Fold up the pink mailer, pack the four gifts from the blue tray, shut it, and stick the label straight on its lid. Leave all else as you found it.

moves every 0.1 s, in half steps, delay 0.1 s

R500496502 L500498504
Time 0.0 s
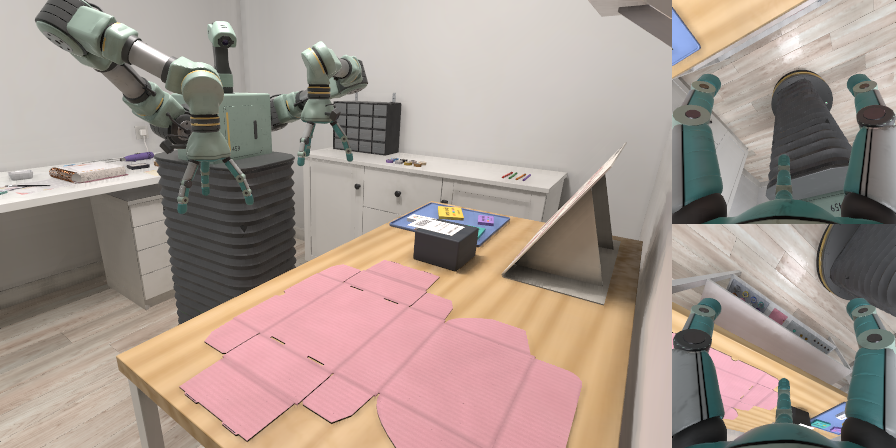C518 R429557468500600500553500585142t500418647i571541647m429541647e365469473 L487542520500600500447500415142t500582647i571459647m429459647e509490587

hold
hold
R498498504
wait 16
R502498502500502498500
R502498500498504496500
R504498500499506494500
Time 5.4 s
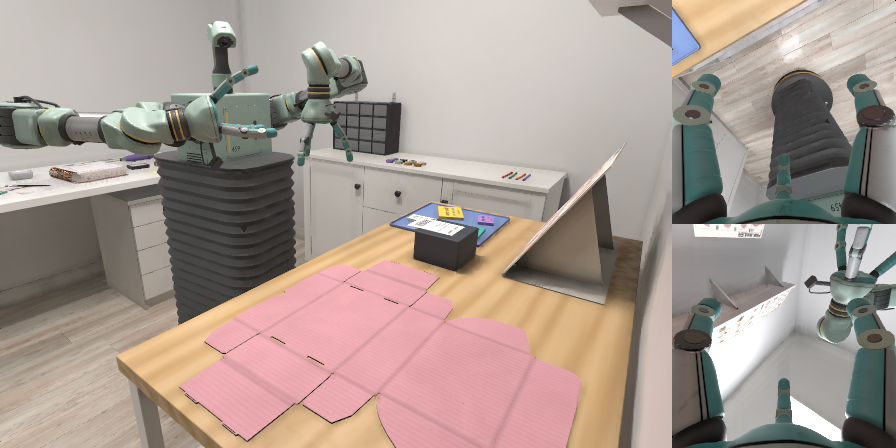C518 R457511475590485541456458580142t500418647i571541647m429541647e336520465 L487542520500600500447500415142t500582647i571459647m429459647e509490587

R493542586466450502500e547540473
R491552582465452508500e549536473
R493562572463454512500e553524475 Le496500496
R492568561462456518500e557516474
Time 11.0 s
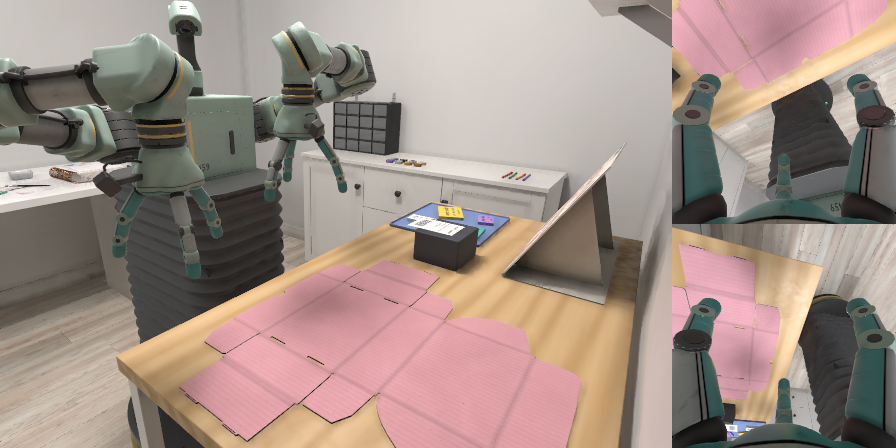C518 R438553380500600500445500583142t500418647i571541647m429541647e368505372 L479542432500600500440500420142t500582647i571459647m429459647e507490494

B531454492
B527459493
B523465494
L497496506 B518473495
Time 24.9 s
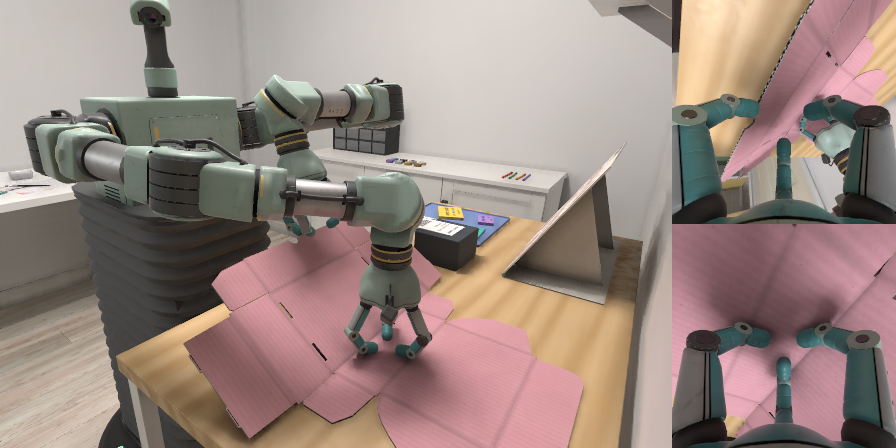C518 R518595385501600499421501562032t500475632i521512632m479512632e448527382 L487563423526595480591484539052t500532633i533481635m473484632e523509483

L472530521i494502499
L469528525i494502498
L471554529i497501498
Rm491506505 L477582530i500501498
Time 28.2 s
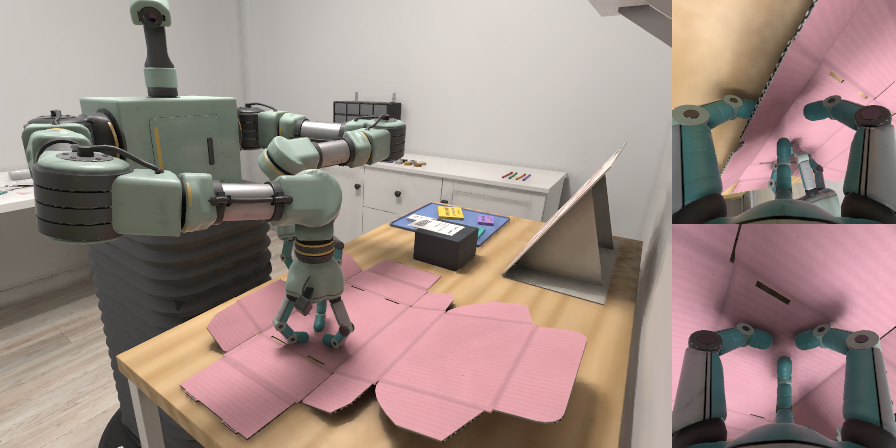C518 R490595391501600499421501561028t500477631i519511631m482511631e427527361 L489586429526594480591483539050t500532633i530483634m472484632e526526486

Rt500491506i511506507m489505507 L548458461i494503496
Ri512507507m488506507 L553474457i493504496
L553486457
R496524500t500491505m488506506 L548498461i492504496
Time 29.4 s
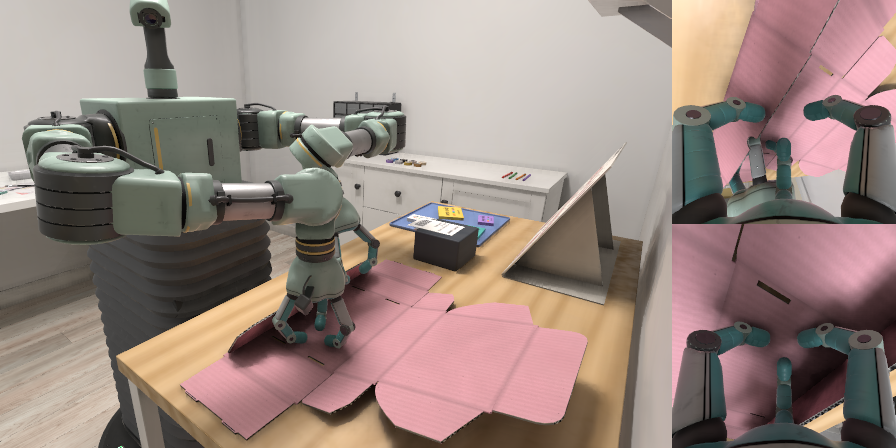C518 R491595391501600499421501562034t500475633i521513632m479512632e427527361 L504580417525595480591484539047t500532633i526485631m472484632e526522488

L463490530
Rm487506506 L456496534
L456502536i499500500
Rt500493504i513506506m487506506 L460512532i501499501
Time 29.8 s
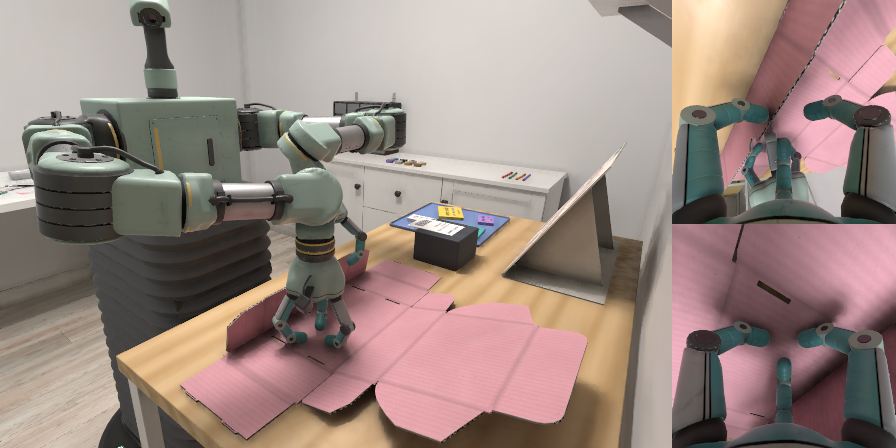C518 R491595391501600499421501561035t500474633i521513632m478513632e427527361 L496579423526594480591484539044t500532633i523487630m472484632e526520488

L465516528i503498502
Ri513506507 L472518521i503498502
L478510520i503498501
Rt500494504 L479484528
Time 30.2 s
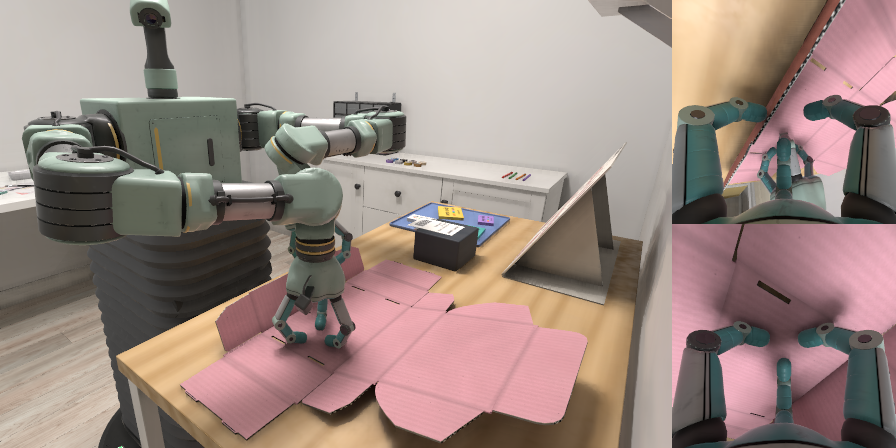C518 R491595391501600499421501562035t500474633i522513632m478513633e427527361 L491581426526594480591484539046t500532633i525485633m472484632e526521487

L486454539500504502500i502499500
L524444539502528502500
L569454531502556504500
L604464523501578506500
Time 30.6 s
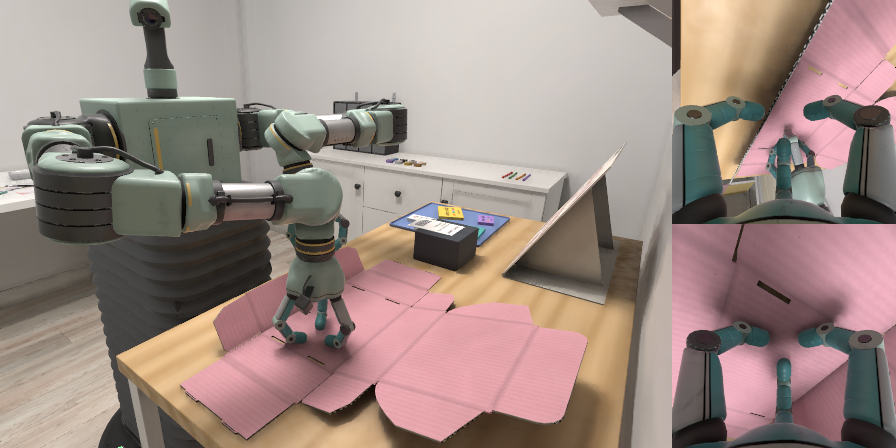C518 R491595391501600500421501561036t500474633i522513633m477513633e427527361 L492575432523595478594484530048t500532633i527484633m473484632e527518491

Rt500495503m489505506 L613472516501584506500t500502502i502499503m498499503
L611488498498578498500t500503503
L605510479495572487500i502499502
Rt500496503i512505506m489505506 L602526466492566481500t500501501
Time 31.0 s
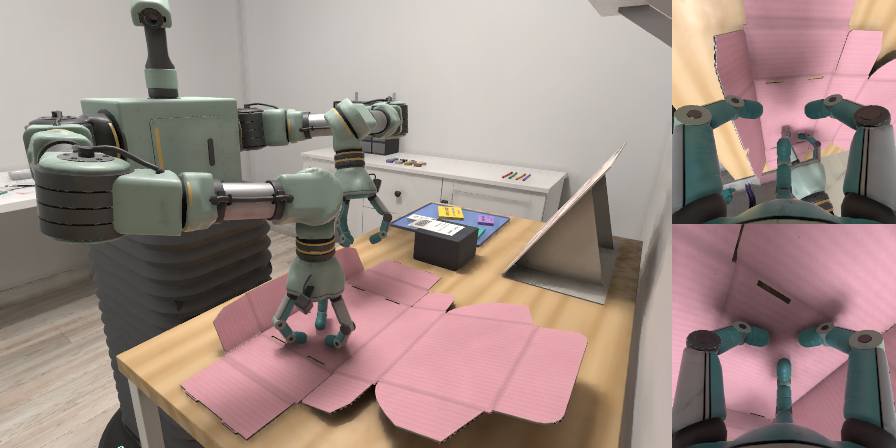C518 R491595391501600499421501562036t500474633i522513633m477513633e427527361 L511571434509595470597486483052t500534635i529483635m471483635e532517515

Rm490505506 L600530462490564477500
L600530462490564477500e501516510
Ri512505507 L600530462490564477500
Rt500497503 L600528462490564477500
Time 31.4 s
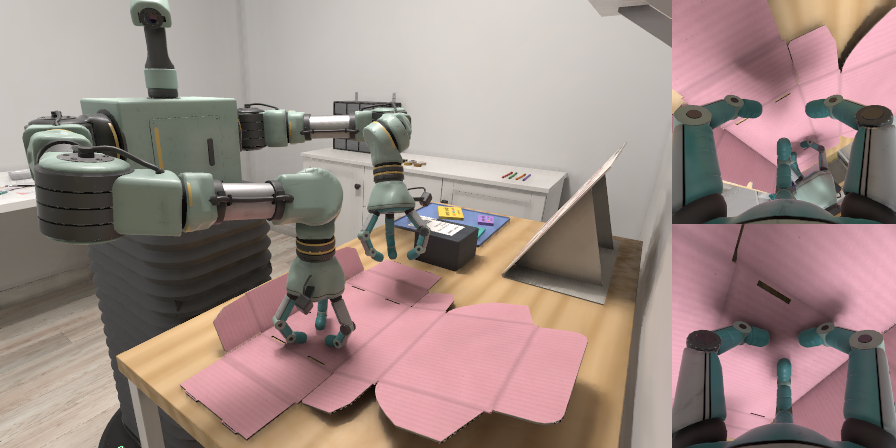C518 R491595391501600499421501562036t500474633i522513633m477513633e427527361 L529576428507592462581472448053t500534636i530483635m470483635e532521520

L600530462490564477500
Rm491504507 L601530460490564477500
Rm491504506 L594526464490560479500
Rt500497502i511504506 L565518475492542485500
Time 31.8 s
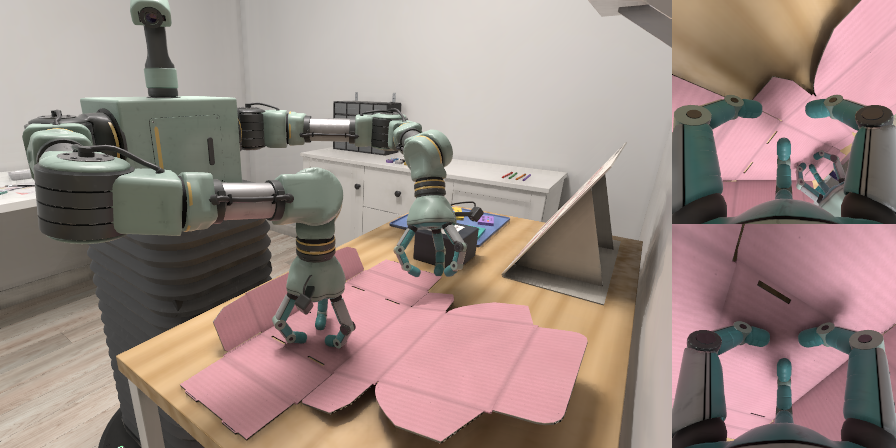C518 R491595391501600499421501562036t500474633i522513633m477513633e427527361 L547582421503589455550460423053t500534636i530483635m470483635e532524517

L532508487
Rm491503506 L506502497498506496500
Rt500498502 L498498498
hold
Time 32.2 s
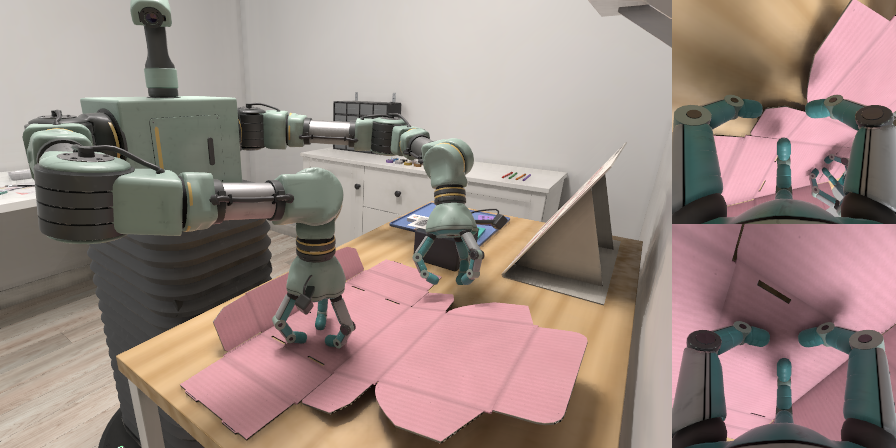C518 R491595391501600499421501562036t500474633i522513633m478513633e427527361 L553584419501588453537456418053t500534636i530483635m470483635e532527514

hold
Ri511504506
Rt500499501m492503506 L498498498
Ri510503506
hold
L498498498
Rm492502506
Rt500500501
hold
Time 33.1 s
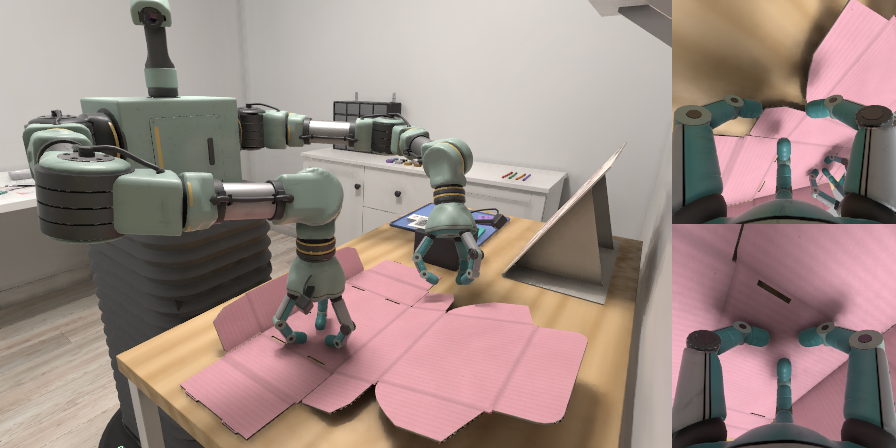C518 R491595391501600500421501562036t500474633i522513633m478513633e427527361 L553584419501588453537456419053t500534636i530483635m470483635e532527513

L498516496502502502500
L497544490504504504500
Ri509503506 L490556481505504507500
Rt500501500 L483540474
L475514469
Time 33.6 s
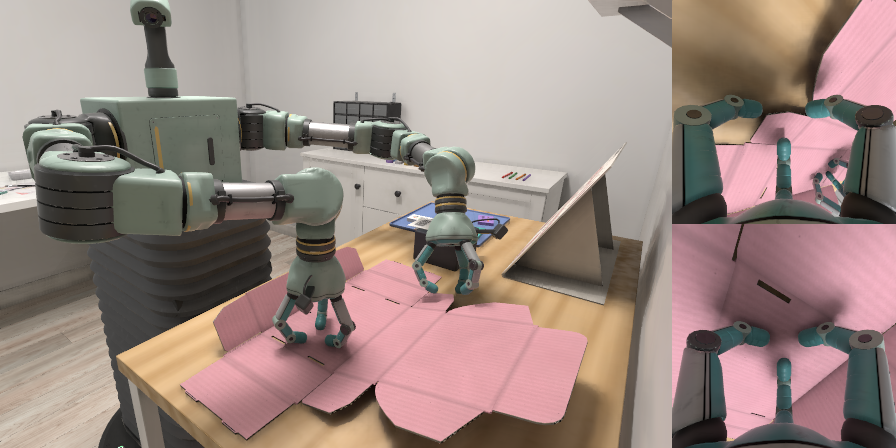C518 R491595391501600500421501562036t500474633i523513633m478513633e427527361 L553591417498589454537458417053t500534636i530483635m470483635e531531509

Rm493502506 L471500469
L470490479498500498500
L469476491496498496500m499500501
Ri508503506 L468458501497498492500
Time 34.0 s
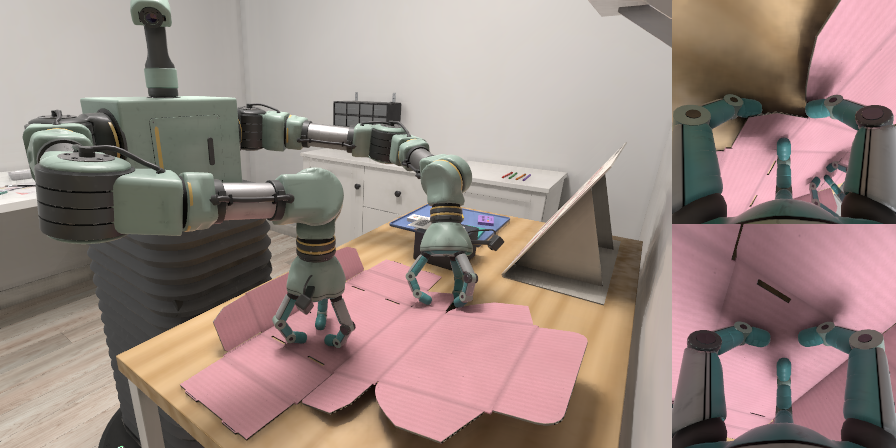C518 R491595391501600500421501562035t500475633i523513633m478513633e427527361 L548591412498589454537458417053t500534636i531483636m471483635e531530507

Rm493502505 L462446498501498492500i499500500
L455444489509498495500
L450450479518500500500
Ri507503506 L449460467526502505500
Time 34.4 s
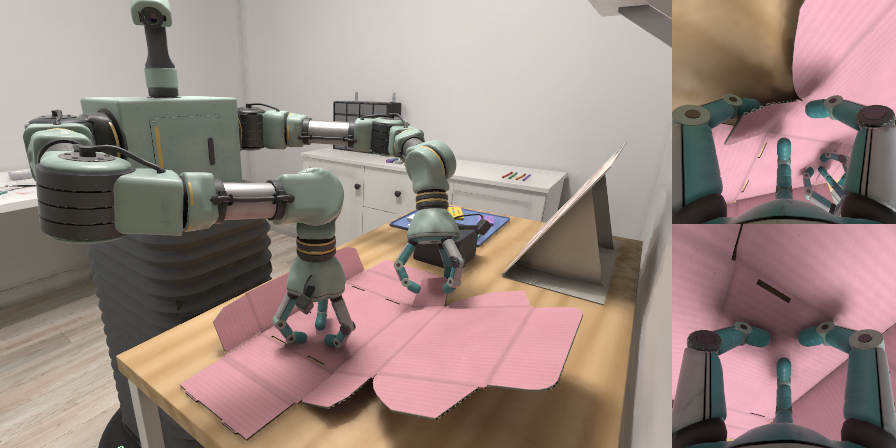C518 R491595391500600500421500562035t500475633i523512633m478512633e427527361 L543583412502589455536457417054t500534636i532482636m470483636e531526508

Rt500501500 L452474455531502511500i497501499
L460492442531502511500
L471516429527502507500
Ri507504506 L481536428524500501500i497501499
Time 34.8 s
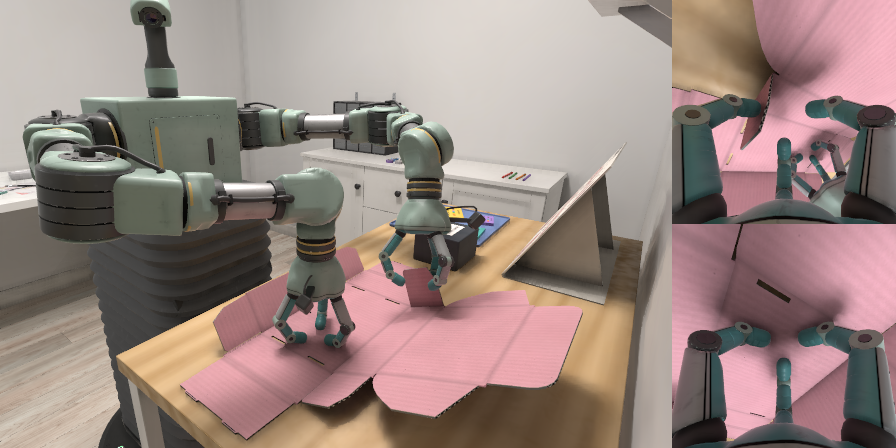C518 R491595391500600500421500562035t500475633i523512633m478512633e428527361 L534579404496596472537475410054t500534636i531482636m470483636e526518487

L485550434522500498500
L487552450519500496500
Rt500499500i507504506 L487550467517500496500i498502500
L490538481510500497500
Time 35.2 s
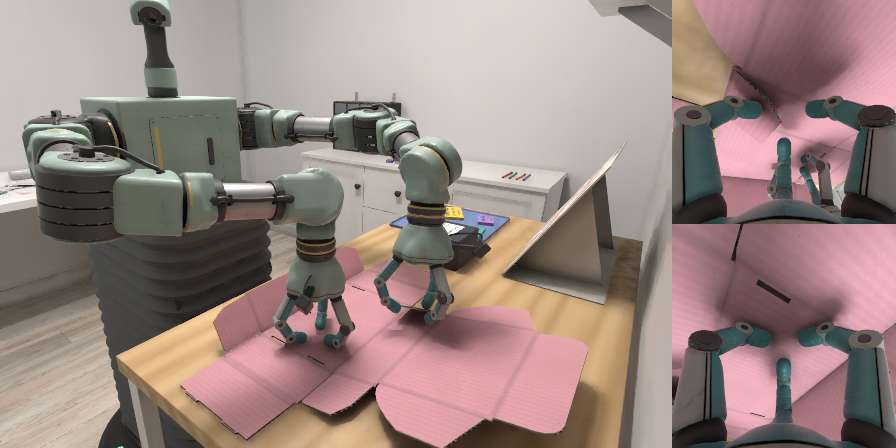C518 R490595391500600500421500561034t500476633i522513633m477513633e428527361 L531587393496599485537487408053t500534636i529482635m470483636e516521469

Ri507504506m494503505
L502498504
L508472515i500500501
L517456528500500498500
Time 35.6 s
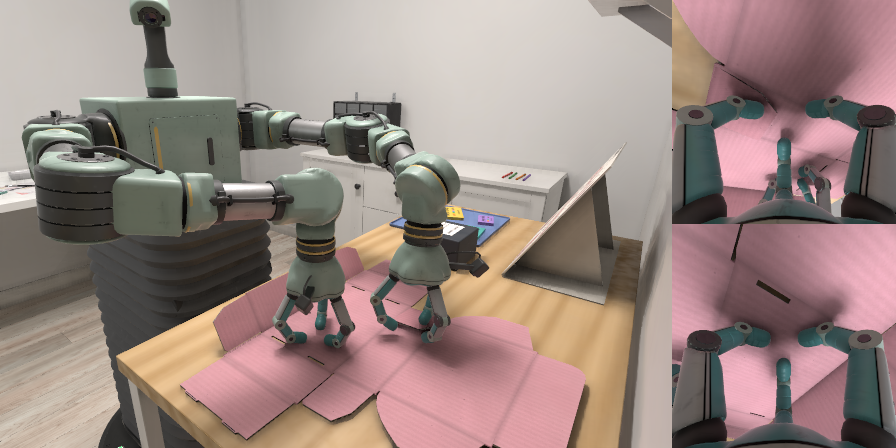C518 R490595391500600500421500561035t500475633i522512633m477513633e428527361 L531590392497599489537490407052t500534636i528484635m470483636e515522467

L522454539502500498500i501499501
L531468551504498496500t500495497i497501497m504502497
Rm495503505 L536490562504496498500i498501497
L534502558504496498500t500489497i492505497m510506497
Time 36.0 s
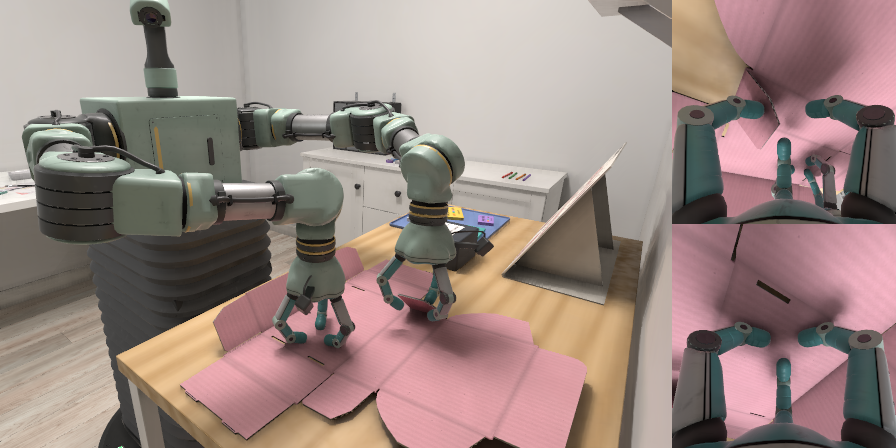C518 R490595391500600500421500562035t500475633i522512633m477513633e427527361 L534584398499599490537491407051t500533635i528484635m470483635e518517472

Ri507504506 L524506541504498498500t500491499i490506499m509505499
L514500522504500496500i489506500m511506500
Ri506504506 L507498511504502496500t500495500i491506500m510506500
Rm495503505 L505496509t500496500i495503500m505503500
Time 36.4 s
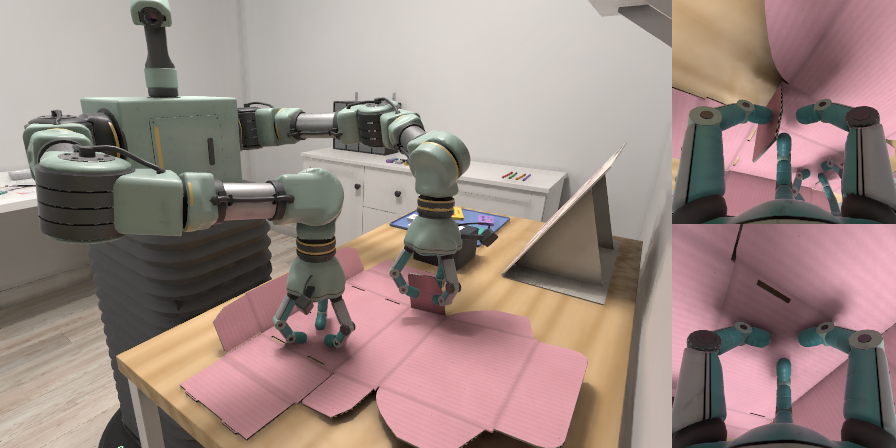C518 R491595391500600500421500562035t500475633i522513633m478513633e427527361 L539584406500600492538492408028t500523632i518489633m481489633e522516478

L505496509504502498500i499501499m501501499
L505496507502502498500t500499499i495502497m504502497
Rm496503505 Lt500496497i491505494m509505494
Lt500498500i499501500m502501500
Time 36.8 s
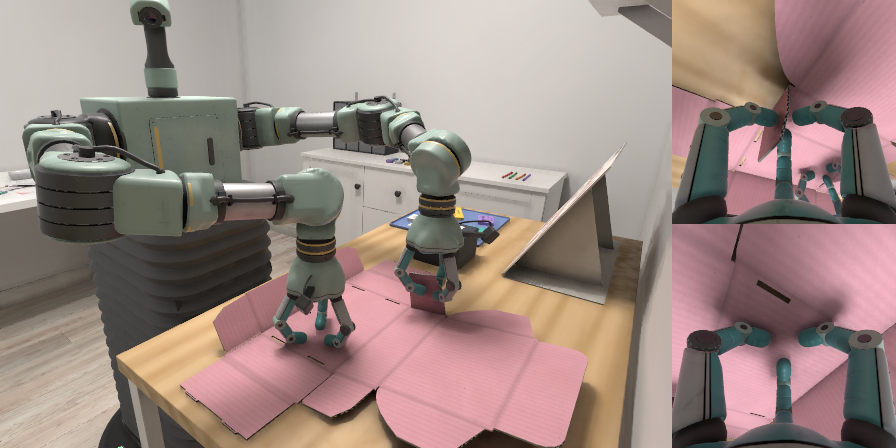C518 R491595391500600500421500562035t500475633i522513633m477513633e428527361 L540584408501600494537494407018t500519632i513492632m486492632e522515479

Lt500496501m499499502
Lt500497502m502501503
L500498500t500496501
Lt500495500i501499501
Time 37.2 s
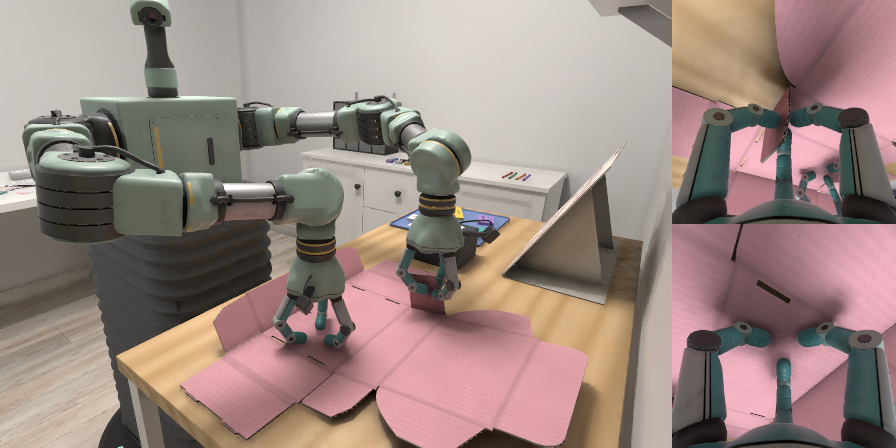C518 R491595391500600500421500562035t500475633i522513633m478513633e428527361 L540584408502600494536494407011t500514632i512493632m490494633e522515479

Lt500495500m505503500
Lt500495500m505503500
Rm497503505 Lt500495500
Lt500495500
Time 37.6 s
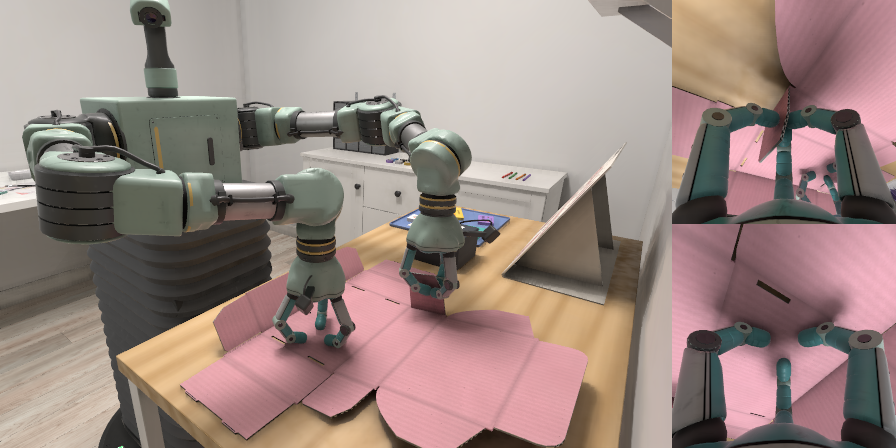C518 R491595391500600500421500562035t500475633i522513633m478513633e428527361 L541584408502600494536494407004t500509633i513493633m494497634e522515479

Ri505504505 Lt500498498i497502498m504502496
hold
Lt500498497i495503498m505504496
L500498502
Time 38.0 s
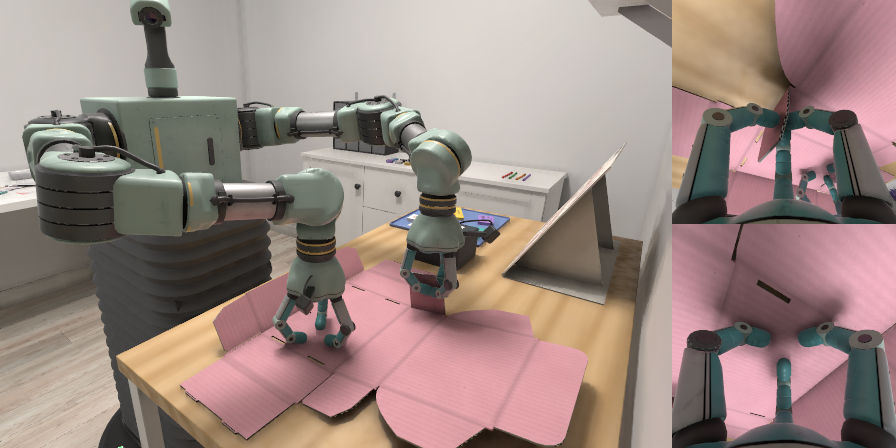C518 R491595391500600500421500562035t500475633i522513633m478513633e428527361 L541584408502600494536494407003t500508632i512493632m495496633e522515479

L500498502t500496498i495503498m507505496
L495494506498500502500t500492496i491505494m511507492
L485488510489498505500t500490493i487507490m515508487
L474482521485498505500
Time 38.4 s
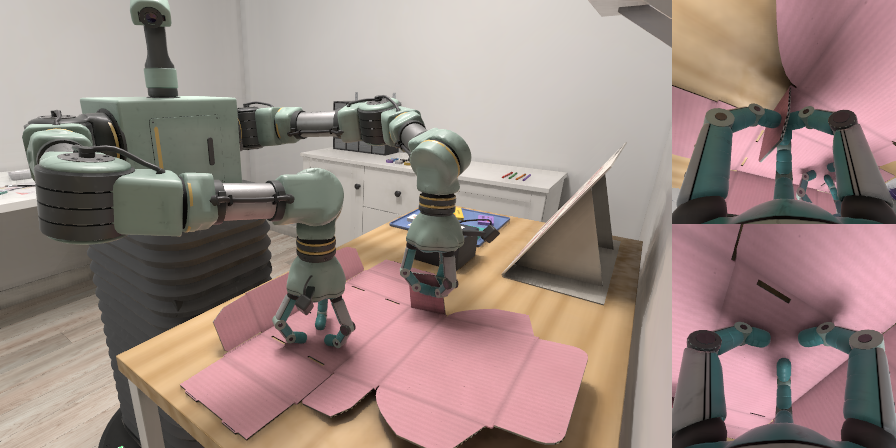C518 R491595391500600500421500562035t500475633i522513632m478513633e428527361 L540583408501600492537492407000t500507633i511494632m495497634e523515481

L463480530484496498500
Rm497502505 L456484536487496491500i488506491m514508488
L450490537486496484500
Ri504504505 L452498537484498480500
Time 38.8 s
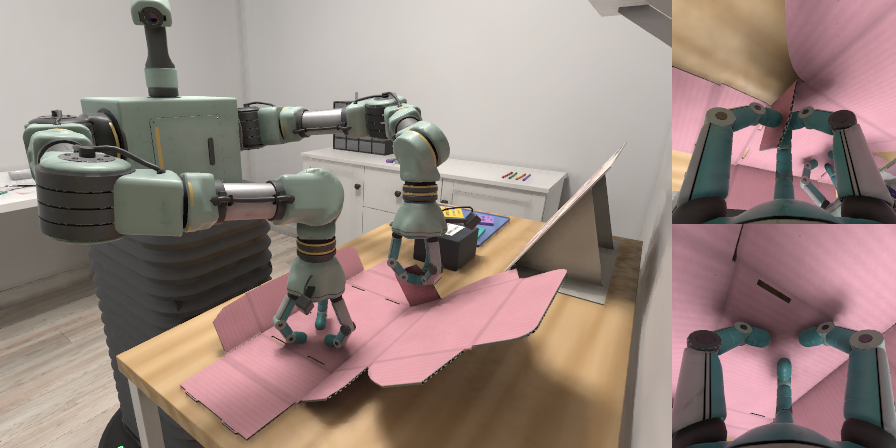C518 R491595391500600500421500562035t500475633i523513632m478513633e427527361 L533580414506598482538482409000t500507633i512496632m495498633e528513494

L454506535482498478500
L460512532481498474500
Ri503504505 L463516526479498472500
L469518523479500472500
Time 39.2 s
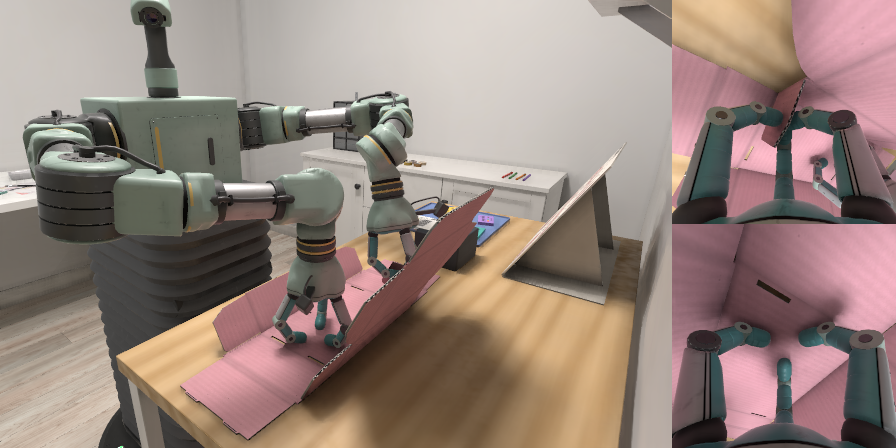C518 R491595391500600500421500561035t500475633i523513632m478513633e427527361 L528581418519594472535467412000t500507633i512497632m495498633e530513501

L474518517480500476500
L481522512486500482500
L487534507
L494544503498500496500
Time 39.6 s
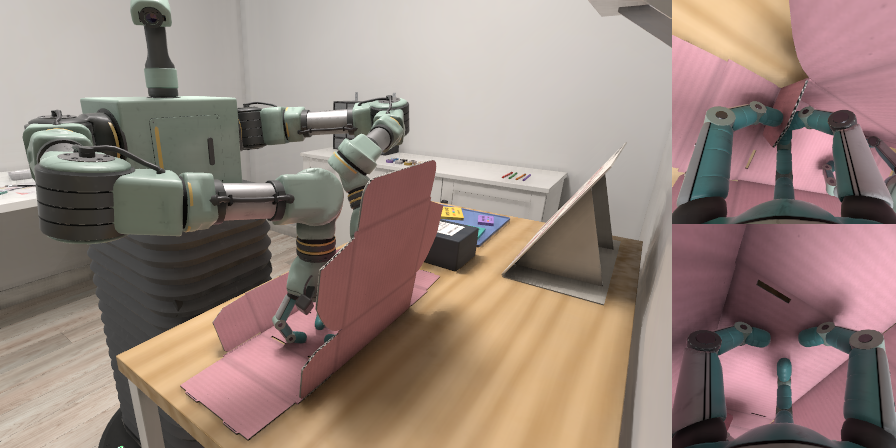C518 R491595391501600500421500561035t500475633i523513632m478513633e427527361 L524584421533586461530452417000t500507633i512497631m495498633e531516506

Ri502504505 L500554502
L504562498
L504568498
L502560498i487503494
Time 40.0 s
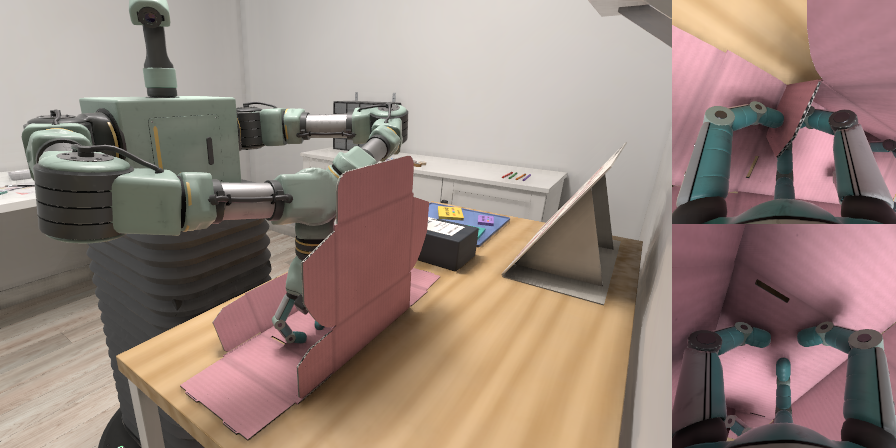C518 R490595392501600500421501561034t500475633i522512632m478512633e428527361 L523590421534586461529451418001t500508632i512497630m495499633e531520506

L500544500
L500528500503500494500
Ri502506505m498503504 L500524500506500483500
L498518500507500473500
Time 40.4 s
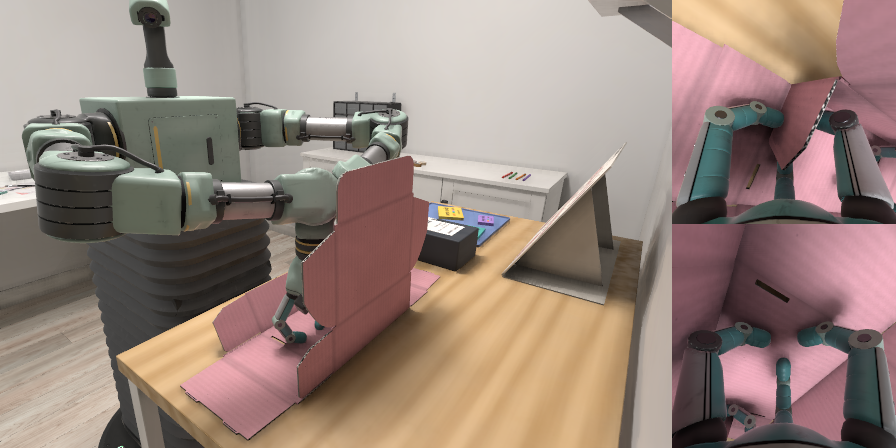C518 R490595392501600500421501561034t500475633i522512632m478512633e428527361 L523593421536585461528450418001t500508632i512497630m495499633e531523504

Rt500499500 L498514500508500465500e486474440
L500514500505498468500e484468440
Li486504491e487478454
L504518502
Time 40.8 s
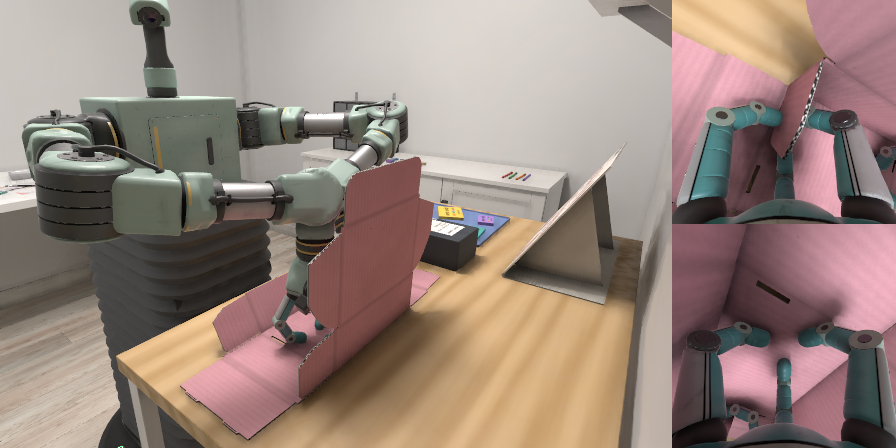C518 R490595391501600500421501561035t500475633i522513632m477513633e428527361 L523592421549579463520448417001t500508632i512496633m496499633e529518498

hold
hold
R489482491t500493500i509510505m492506504
R478440480502502498500i510510505m491507504
R460414458512514483500t500495500i512510504m491507503
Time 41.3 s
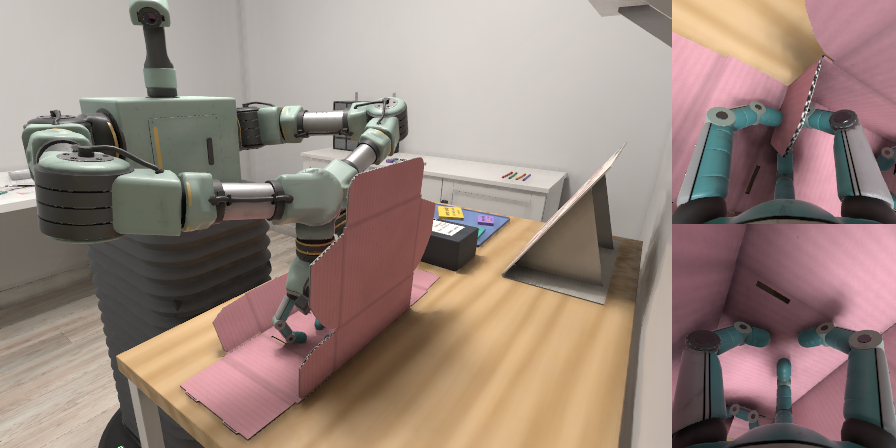C518 R489594391500600500421500561043t500471633i525517635m474515635e426525360 L523592421550579463520448417000t500508632i512496633m496499633e529516496

R446406442524528466500i502499498m498500498 L504518502
R433416429533540455500i498495496m502498497
R435428425539542452500i496494496m503497497
R461464411553540455500
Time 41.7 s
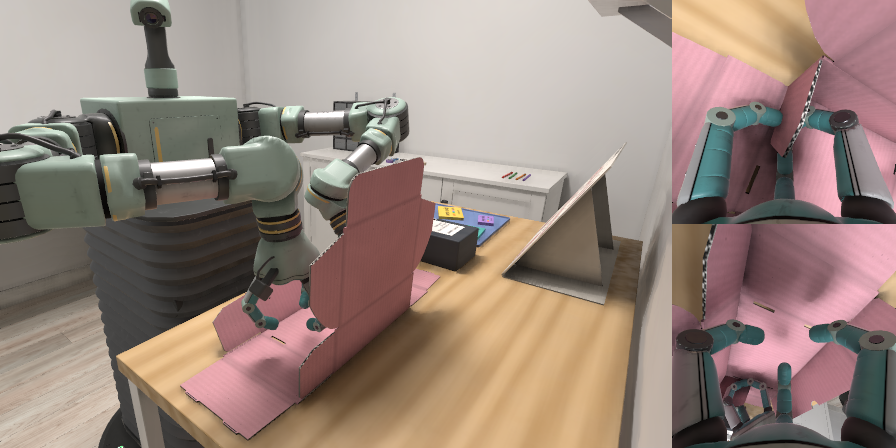C518 R481578381521597513433505574051t500468633i530518634m471517634e399526347 L523592421550579463520448417000t500508632i512496633m496499633e529516496

R489504398564534460500t500499501
R510534384574532462500
R517540391572530463500
R526534440549522473500t500501499
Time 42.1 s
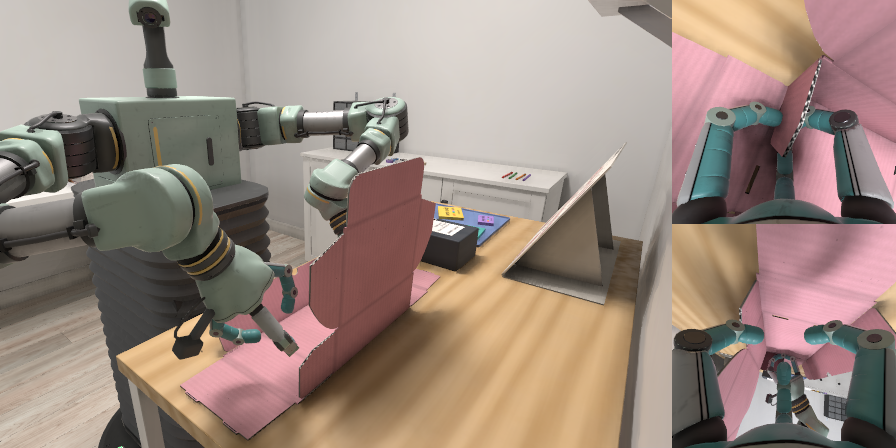C518 R479577366545581537448490585049t500467633i528516633m472516633e383537345 L523592421550578463520448417000t500508632i512496633m496499633e529516496

R538522502524512484500
R549514551
R545512565500502500500
R520510562497516512500
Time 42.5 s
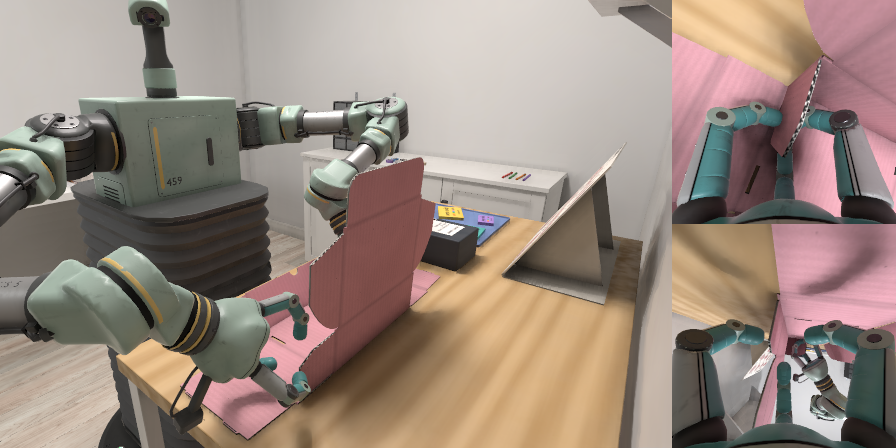C518 R485581361558565548455476586049t500468633i528516633m472516633e382547347 L523592421550578463520448417000t500508632i512496633m496499633e529516496

R490502559496534522500
R477492562493550531500e490484495
R483488569490558537500
R504490577482562538500
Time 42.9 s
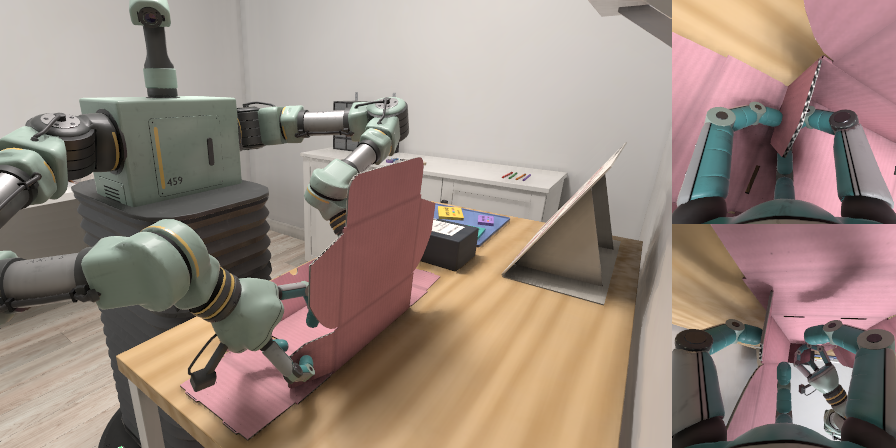C518 R486583372558573537472475593049t500468633i528516633m472516633e382546346 L523592421550579463520449417000t500508632i512496633m496499633e529516496

R523498583474562537500
R540504579463550526500t500501500
R551508568456532516500
R557510548449514507500
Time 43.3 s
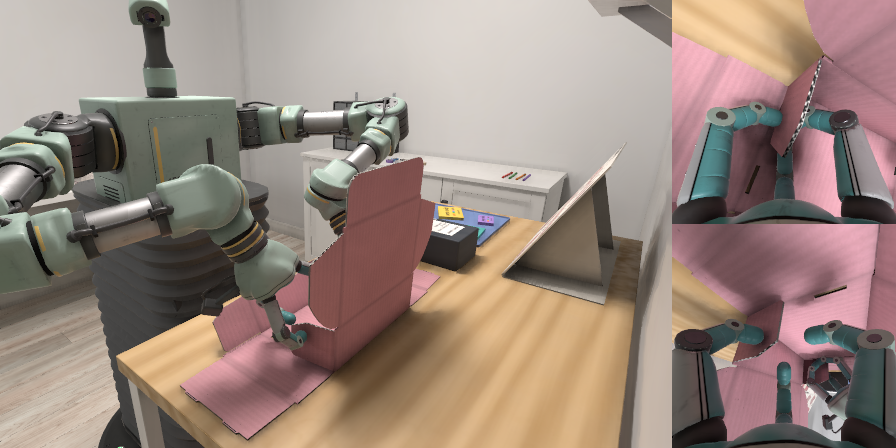C518 R489583386548588502514491599049t500467633i528516633m472516633e404538350 L523592421550579463520448417000t500508632i512496633m496499633e529516496

R561512535445500502500e622450549
R557512516448490501500t500501499e602434547
R550512503454484501500t500501499e578428540
R533508495470486501500e549450529
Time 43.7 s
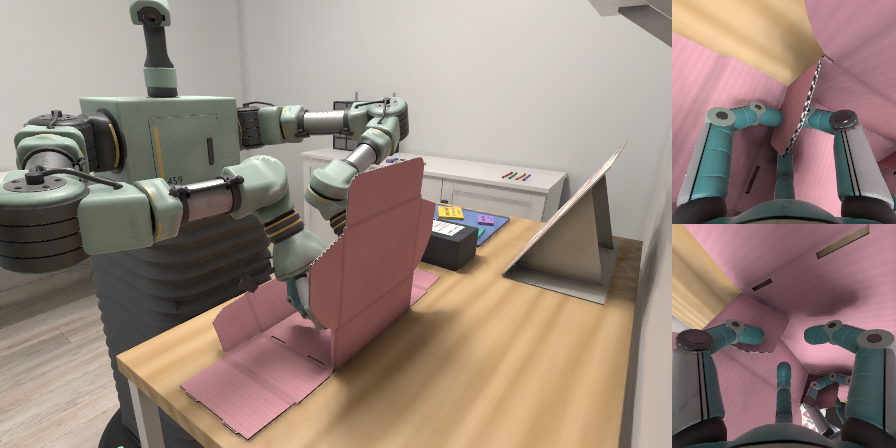C518 R498585391547585477515518597049t500468633i528516633m472516633e420531356 L523592421550579463520448417000t500508632i512496633m496499633e529516496

R514502497
R490496501508504499500t500500501e491494493
R469490505526512499500e466506478
R454486497542516500500e432518459
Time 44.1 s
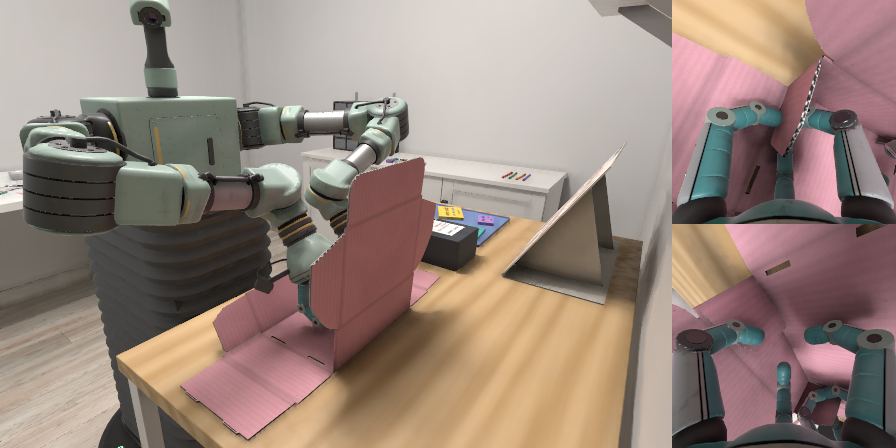C518 R501586390548583470511528595048t500469633i528516633m472516633e424524358 L523592421550578463520448417000t500508632i512496633m496499633e528516496

R443486486552514501500t500499501e407534450
R441486470554504500500e383538446
R442484456553496497500
R457486451536492502500t500500499
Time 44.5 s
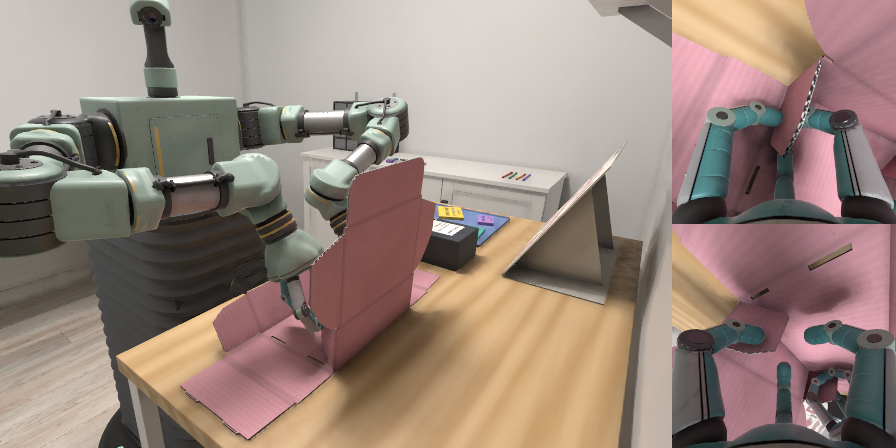C518 R491584388546589493517499599049t500468634i528516633m472516633e405529349 L523592421550578463520448417000t500508632i512496633m496499633e529516496

R471492455517496508500
R474512463500498516500
R467528468494502519500
R472508479494502515500
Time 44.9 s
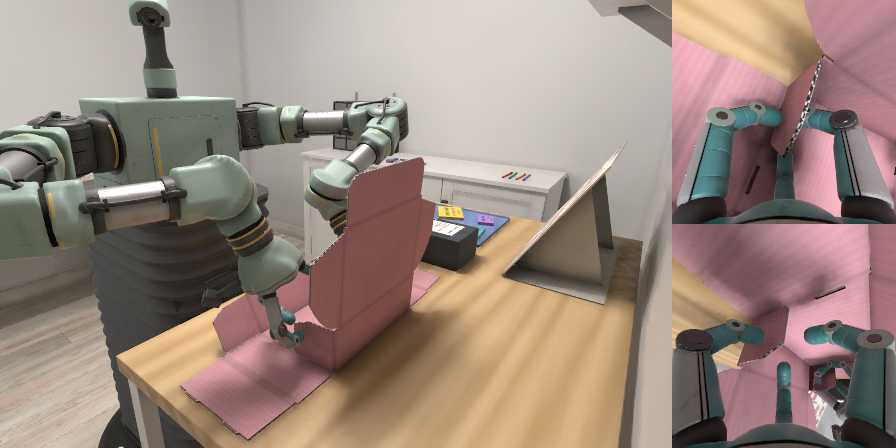C518 R485584380541591504515489598049t500468633i528516633m472516633e398530347 L523592421550578463520448417000t500508632i512496633m496499633e529516496

R487468491
R500432502
R501424510500502502500t500499502i503502504m497502504
R479444528503516506500t500496507i507504509m494504509
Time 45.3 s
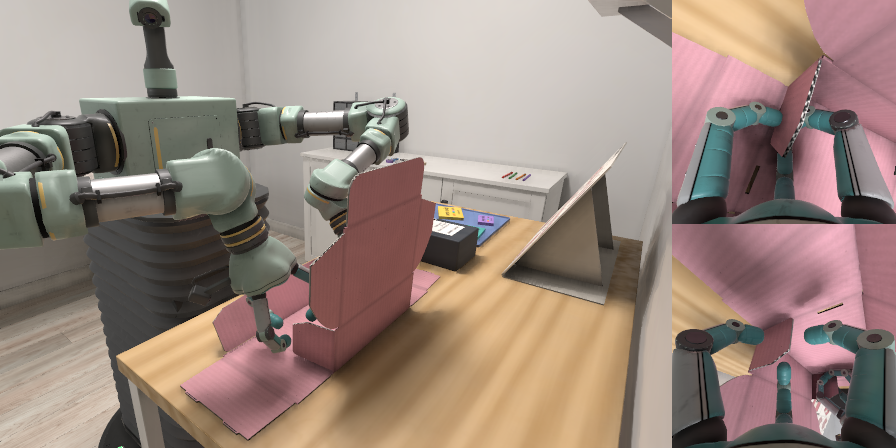C518 R482580378537593502517491598049t500468633i528516633m472516633e398526347 L523592421550578463520448417000t500508632i512496633m496499633e529516496

R451470549509532511500t500492509
R429490563513546513500
R420496568515550514500
R420498568517552514500e498498500
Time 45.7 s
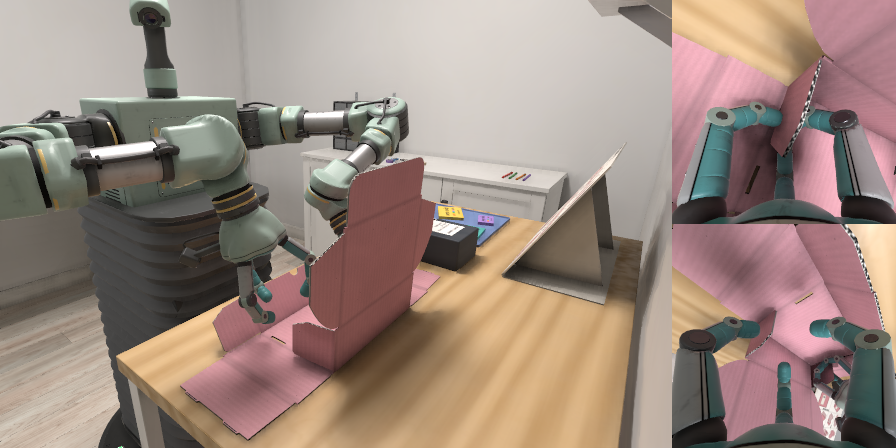C518 R474573386531595500536488593064t500460642i535520642m466520642e398521347 L523592421550578463520448417000t500508632i512496633m496499633e529516496

R420498570516550516500
R420496568516550516500
R425496567516548516500
R445498547511536511500
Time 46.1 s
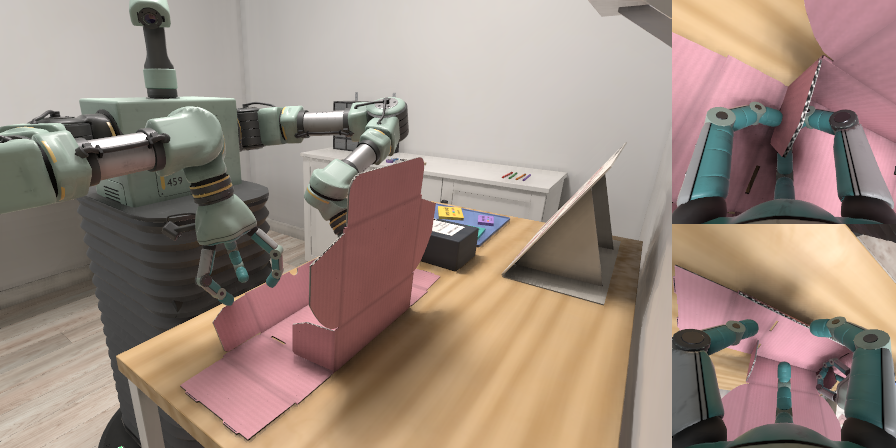C518 R459573398523597501564484575064t500460642i535520642m466520642e398522347 L523592421550578463520448417000t500508632i512496633m496499633e529516496

R473498525
R493498507502506502500
hold
hold
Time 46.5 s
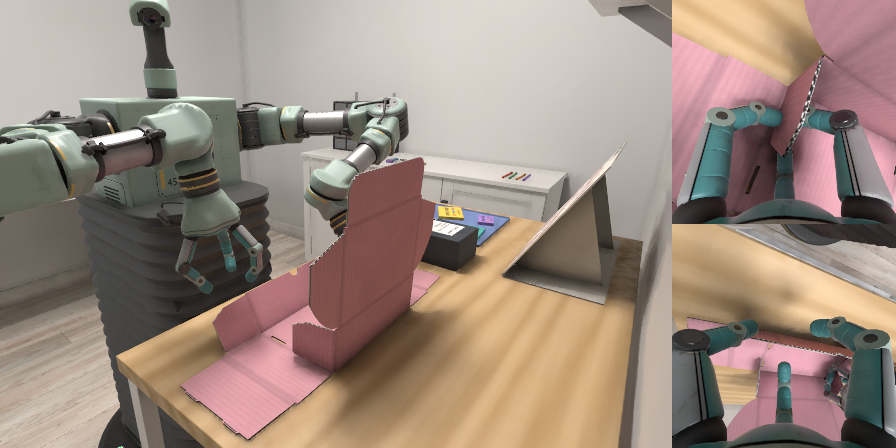C518 R453573403520598502573484566064t500460642i535520642m466520642e399522347 L523592421550578463520448417000t500508632i512496633m496499633e529516496

hold
hold
R502500502
R504500502
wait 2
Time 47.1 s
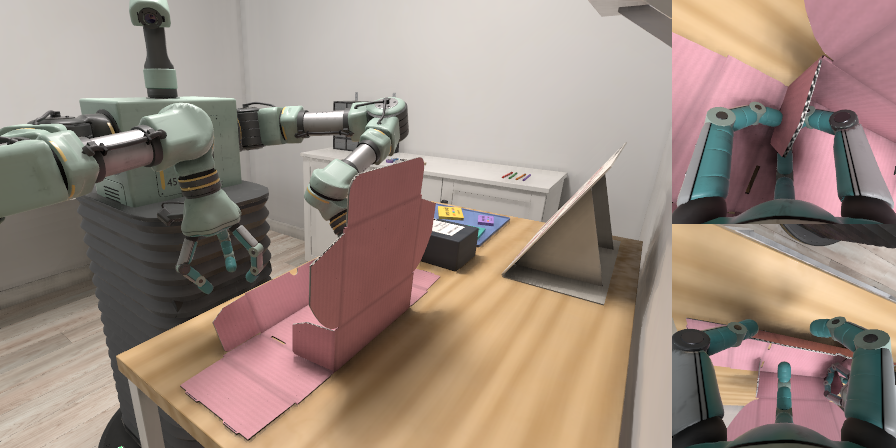C518 R454573403520598502573484566064t500460642i535520642m466520642e400522347 L523592421550578463520448417000t500508632i512496633m496499633e529516496

hold
R513520491
R526544483
R535562475
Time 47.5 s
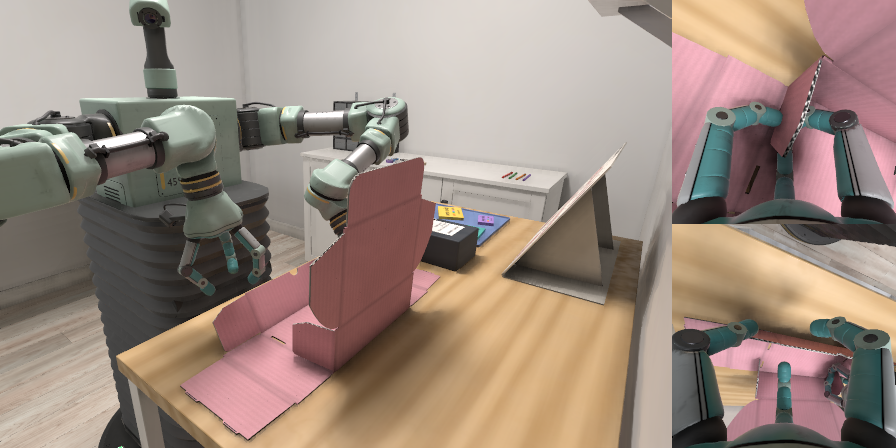C518 R456576402519598502573484566064t500460642i535520642m466520642e400525347 L523592421550578463520448417000t500508632i512496633m496499633e529516496

R537558474500494500500
R541526472498476502500
R548492469496452504500
R557476472491432507500
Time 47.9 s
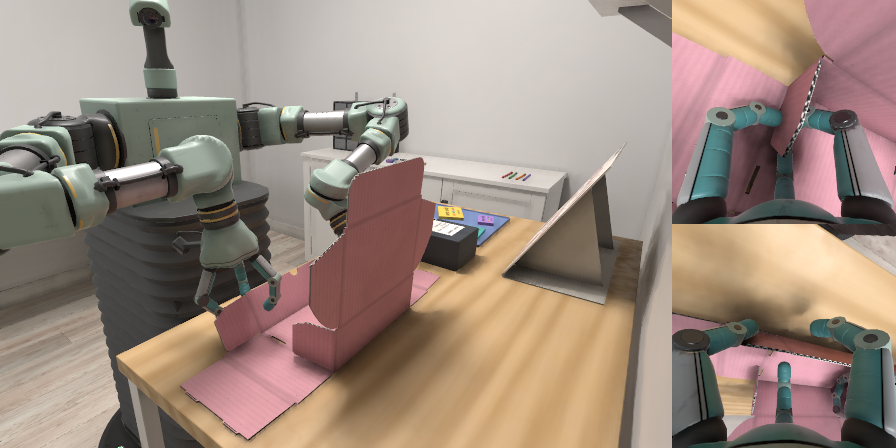C518 R463583397518598503564486575065t500460642i535520642m466520642e401527348 L523592421550578463520448417000t500508632i512496633m496499633e529516496

R563484478489420511500
R565496497485416510500t500501500
R563504517483424506500
R557506536485454505500
